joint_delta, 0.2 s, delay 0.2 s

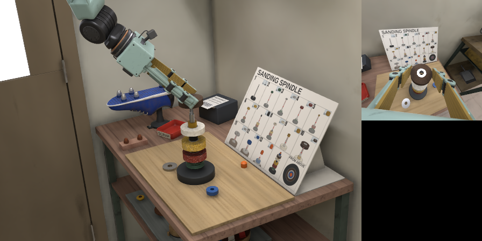R joints -33 41 115 -96 37 -36, 832 285 293, 65 -29 -70, -40 -92 0, 74. Torso joints 230. Camera 225 -1036 858, 36 84 -41, 90 -43 -8

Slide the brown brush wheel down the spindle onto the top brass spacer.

R500528503457504552496
